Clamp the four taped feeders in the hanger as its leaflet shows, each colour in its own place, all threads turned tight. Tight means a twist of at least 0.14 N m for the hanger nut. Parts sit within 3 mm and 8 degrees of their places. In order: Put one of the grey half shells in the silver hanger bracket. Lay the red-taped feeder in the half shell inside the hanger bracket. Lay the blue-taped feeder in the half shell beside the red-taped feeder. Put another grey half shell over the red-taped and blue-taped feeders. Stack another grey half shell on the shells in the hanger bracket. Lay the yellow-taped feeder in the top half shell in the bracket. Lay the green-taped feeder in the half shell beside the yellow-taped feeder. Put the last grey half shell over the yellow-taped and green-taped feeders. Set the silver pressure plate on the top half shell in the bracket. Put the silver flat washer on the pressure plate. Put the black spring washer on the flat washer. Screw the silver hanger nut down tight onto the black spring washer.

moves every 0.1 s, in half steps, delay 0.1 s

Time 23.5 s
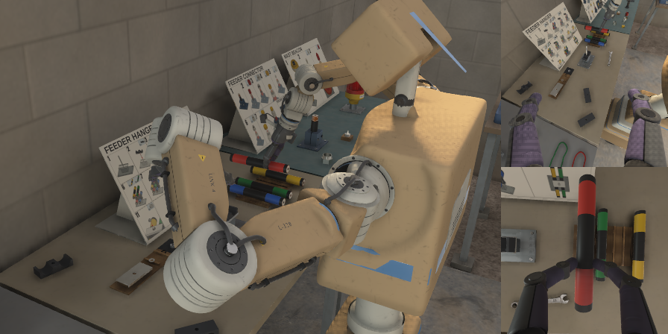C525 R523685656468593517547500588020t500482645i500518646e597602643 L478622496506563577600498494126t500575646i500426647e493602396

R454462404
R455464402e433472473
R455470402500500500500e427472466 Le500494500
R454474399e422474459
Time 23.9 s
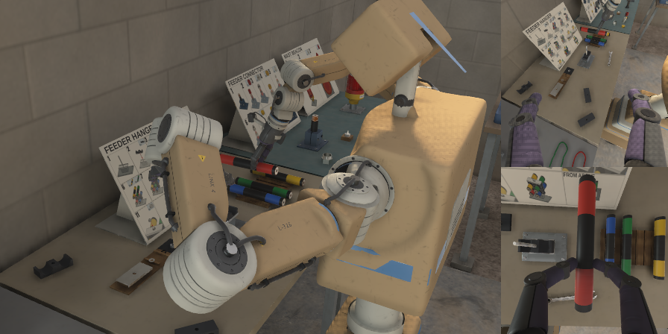C525 R513678636467593518547500588020t500482645i500518646e586597640 L478622496506563577600498494126t500575646i500426647e493602396

R454480399501500503500
R454486399
R456500404
R457514407499500502500
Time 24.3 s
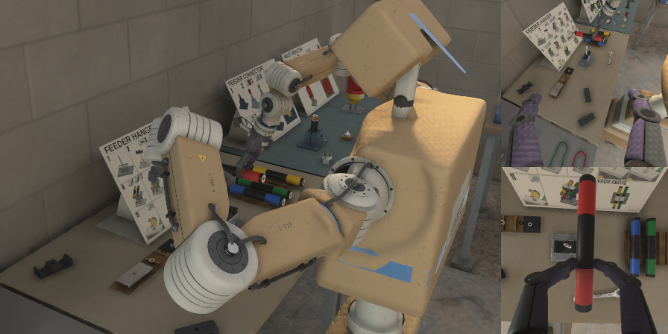C525 R502675615466592519547500588020t500482645i500518646e570592630 L478622496506563577600498494126t500575646i500426647e494602395

R467530428
R481542457
R496548485
R504548497
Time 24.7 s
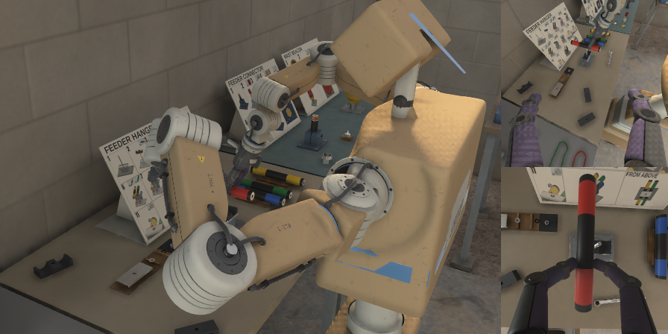C525 R496682602466592519548500588020t500482645i500518646e558596621 L477622495506563577600498494126t500575646i500426647e494602395

R504546500
R503544499
R503540499
R504538502
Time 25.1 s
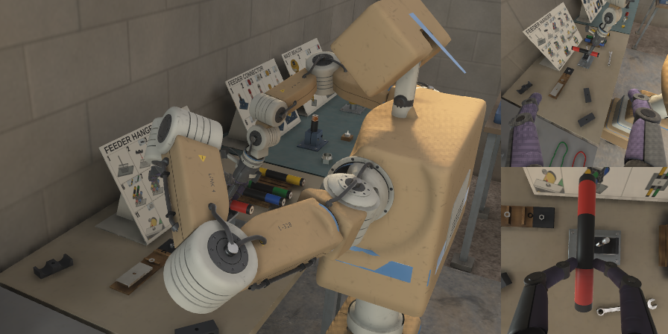C525 R496693601466592518548500588020t500482645i500518646e556603620 L478622496506563577600498494126t500575646i500426647e494602395

R504528502
hold
hold
hold
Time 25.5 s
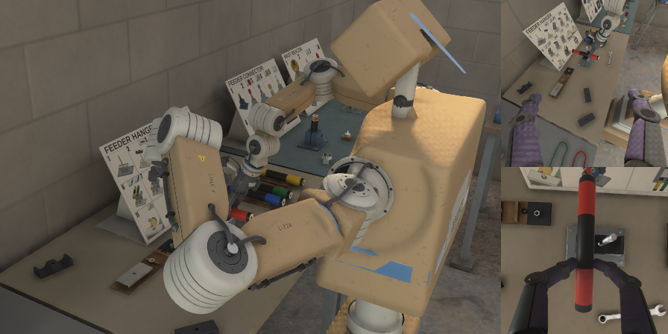C525 R496698601466592518547500588020t500482645i500518646e555607620 L478622496506563577600498494126t500575646i500426647e494602395

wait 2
R504498502
R505498503
hold
R504496502
hold
